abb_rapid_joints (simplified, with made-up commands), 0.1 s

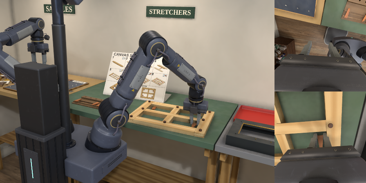R joints 34 12 -4 103 -9 44 -40, 387 -467 21, 21 2 -98, 8 -100 0, 21. L joints -27 -31 -24 100 -34 108 2, 202 397 240, 0 0 -100, 12 -99 0, 59. Torso joints 452. Base. Camera -840 -816 560, 83 46 -30, 49 -87 2
T_ROB_R: MoveAbsJ [34.1,11.5,-3.9,103.1,-8.6,44.3,-39.8], v10, fine, tool0;
T_ROB_R: g_MoveTo 21.0;
T_ROB_L: MoveAbsJ [-26.8,-31.0,-23.7,100.3,-33.7,107.7,2.2], v10, fine, tool0;
T_ROB_L: g_MoveTo 58.8;
Set_torso [452.5];
Set_base [0.0,0.0,0.0];

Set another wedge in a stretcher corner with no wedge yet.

T_ROB_R: MoveAbsJ [34.1,11.8,-4.1,103.6,-8.8,43.3,-39.6], v50, fine, tool0;
T_ROB_R: g_MoveTo 18.9;
